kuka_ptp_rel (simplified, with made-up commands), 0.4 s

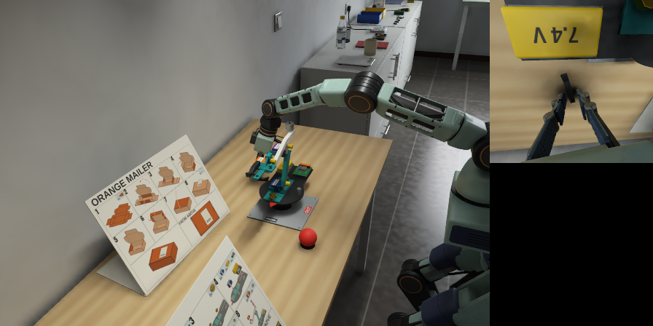R joints -6 67 -28 56 41 51 139, 758 -57 27, 26 7 -96, -25 97 0, 28. Torso joints 287. Base. Camera 164 1162 865, 40 -77 -50, -90 -44 -4

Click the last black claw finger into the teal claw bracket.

PTP_REL {A1 0.02, A2 0.05, A3 0.01, A4 -0.02, A5 0.01, A6 -0.03, A7 0.00}
GRIP(0.0)
